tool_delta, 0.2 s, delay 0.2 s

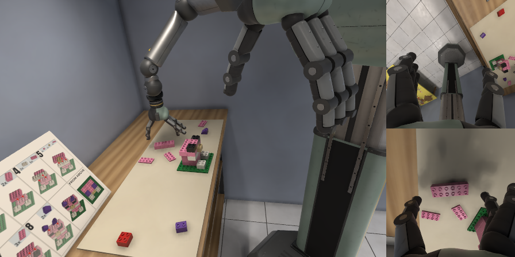R -197 486 891, 0 100 0, 100 0 7, 122, tips 0 -71 145, 23 103 129, 0 69 147, -23 101 130. L 91 103 263, 0 100 0, -61 0 79, 126, tips 0 76 145, 23 -74 147, 0 -74 147, -23 -74 147. Base. Camera 555, -5 46 88, 99 11 0

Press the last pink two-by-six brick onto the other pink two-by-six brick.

R498498525500500500483t500511500i500499501m500490500r500502498 L500500500500500500500 B500500500
